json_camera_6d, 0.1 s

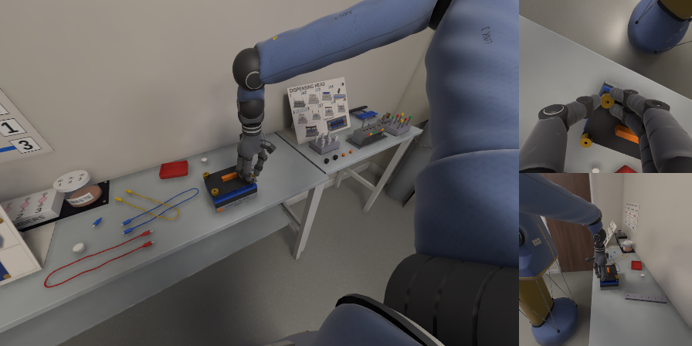R -22 5 702, 1 75 66, -63 52 -58, 13, tips 0 -18 177, 15 16 178, -15 18 178. Base. Camera 590, 0 -75 -66
{"arm": {"position": [-0.022, 0.005, 0.702], "rotation": [0.776, 0.413, -0.476, -0.630, 0.517, -0.579], "gripper": 0.013, "thumb": [0.000, -0.018, 0.177], "index": [0.015, 0.016, 0.178], "middle": [-0.015, 0.018, 0.178]}, "base": [0.000, 0.000, 0.000]}

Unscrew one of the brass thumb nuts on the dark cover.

{"arm": {"position": [-0.024, 0.005, 0.702], "rotation": [0.961, 0.178, -0.212, -0.277, 0.638, -0.719], "gripper": 0.000, "thumb": [0.000, -0.008, 0.172], "index": [0.015, 0.010, 0.176], "middle": [-0.015, 0.012, 0.176]}, "base": [0.000, 0.000, 0.000]}
